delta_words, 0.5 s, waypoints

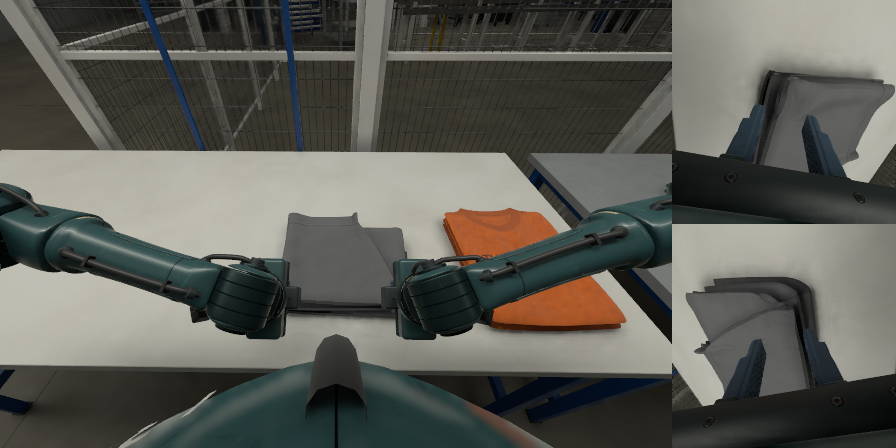R 115 439 246, -1 87 49, -1 49 -87, 40. L -99 439 246, 0 87 49, 2 -49 87, 40. Base. Head 0 45. Camera 1336, 0 71 71, 100 0 0

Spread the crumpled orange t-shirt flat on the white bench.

R up 39 away 10 tipnear 12 open 4 L left 1 up 38 away 11 tipnear 12 open 4 B500500500
